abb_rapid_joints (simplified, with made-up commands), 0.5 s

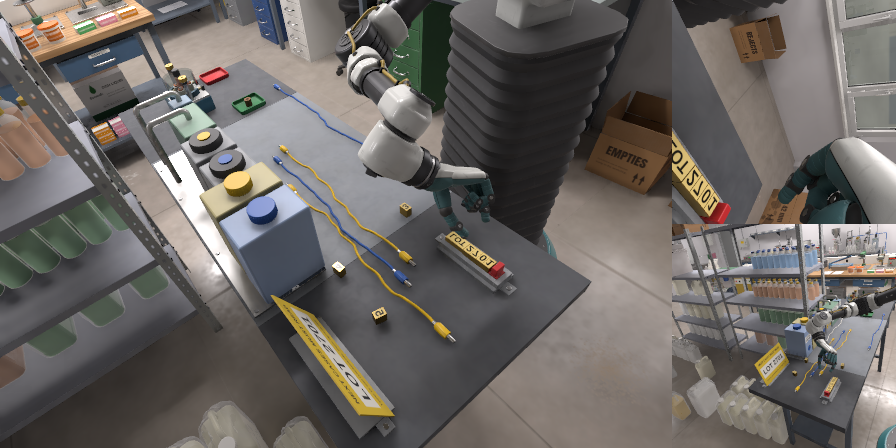R joints 8 60 90 108 -80 -125, 440 -406 144, 59 21 -78, -35 94 0, 25, tips 15 19 124, 16 74 126, 6 43 74, -10 40 66, -21 39 59. Torso joints 443. Base. Camera 834 -702 685, -67 8 -74, 27 95 -14
MoveAbsJ [8.4,60.0,89.6,108.1,-80.3,-124.9], v10, fine, tool0;
g_MoveTo 24.6;
Set_thumb [15.1,19.2,123.9];
Set_index [15.6,74.5,125.6];
Set_middle [5.8,43.1,74.3];
Set_ring [-9.7,40.3,65.6];
Set_little [-21.2,39.4,59.2];
Set_torso [442.8];
Set_base [0.0,0.0,0.0];

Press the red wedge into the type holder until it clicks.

Stop;
